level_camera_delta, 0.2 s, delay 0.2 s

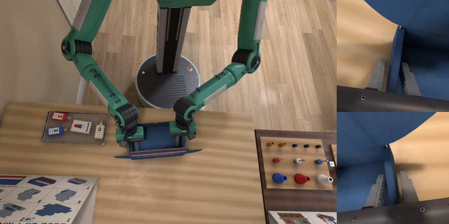R -95 903 139, 6 87 -49, -100 1 -10, 26. L 126 900 169, 4 87 -49, -100 0 -9, 26. Base. Camera 1791, 7 94 33, 100 -7 0

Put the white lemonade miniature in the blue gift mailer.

R498460504506499499507 L501464506506499502506 B500500500
